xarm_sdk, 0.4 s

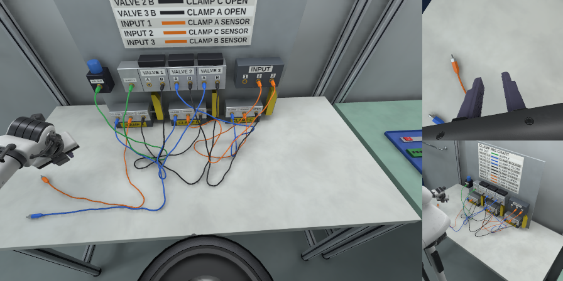R 655 449 101, 37 34 -86, 68 -73 1, 29. Base. Head -4 48. Camera 249 -6 601, 67 -5 -74, -7 -100 0
arm.set_servo_cartesian([655.1, 448.8, 101.0, 179.6, -30.2, 43.4])
arm.set_gripper_position(220)
base.move(0.0, 0.0, 0.0)
head.move(-4.0, 48.0)

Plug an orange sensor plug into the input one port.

arm.set_servo_cartesian([626.6, 532.3, 57.8, 179.5, -29.9, 50.6])
base.move(0.1, 0.0, 0.0)
